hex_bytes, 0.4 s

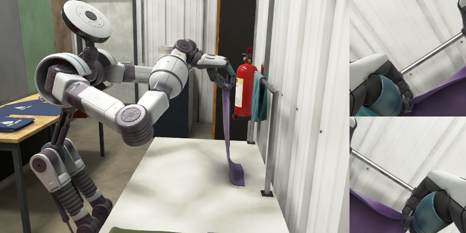R 230 233 1381, 43 90 -5, 89 -43 -12, 0, tips 23 52 151, 29 73 154, 6 70 153. L 255 235 1576, 42 91 -5, -90 42 12, 0, tips 21 -54 151, 28 -72 154, 5 -66 152. Base. Camera 1502, 0 26 97, 100 0 0

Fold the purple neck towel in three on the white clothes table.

7FB5C38BA8AB7F77FAFFF8008008008008008008008008007F8A458A8739805804FFF800800800800800800800800800800800800
